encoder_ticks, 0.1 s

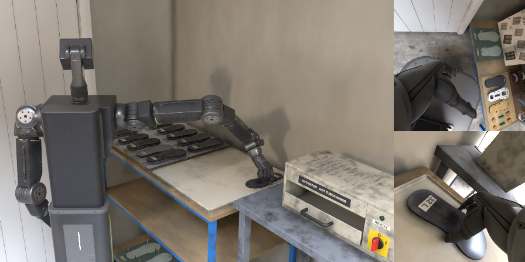R joints 40 104 -89 75 77 -63 130, 131 -762 856, 3 -7 -100, -81 -59 2, 42, tips 12 -1 105, 13 71 106, 5 37 60, -9 34 53, -18 33 48. L joints -21 3 -26 55 63 -13 31, 154 11 470, -3 -88 -48, -53 -39 75, 81, tips 13 10 103, 18 -89 104, 3 -90 105, -10 -90 102, -24 -88 86. Torso joints 714. Base. Camera -1740 -425 1804, 93 -2 -36, -2 -100 0
2498,3233,1036,2897,2921,1332,3524,42,12,-1,105,13,71,106,5,37,60,-9,34,53,-18,33,48,1806,2085,1756,2672,2769,1901,2397,81,13,10,103,18,-89,104,3,-90,105,-10,-90,102,-24,-88,86,714,0,0,2048

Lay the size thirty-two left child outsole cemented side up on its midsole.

2496,3234,1040,2900,2913,1325,3527,25,14,23,104,14,56,105,5,37,57,-9,34,51,-17,33,47,1804,2085,1757,2674,2765,1900,2399,81,13,10,103,18,-89,104,3,-90,105,-11,-90,102,-24,-88,86,714,0,0,2048
